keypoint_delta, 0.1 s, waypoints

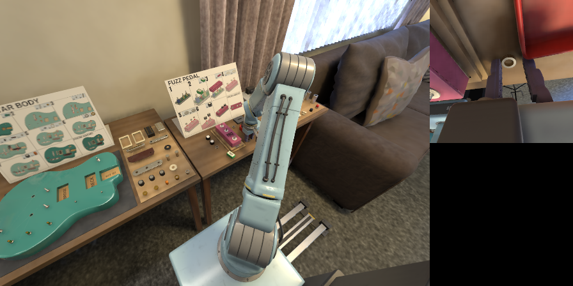R 169 629 615, 0 100 -1, 84 1 54, 27. Camera 1446, 0 73 68, 100 0 0

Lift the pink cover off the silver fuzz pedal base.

R500496500504500502496501498
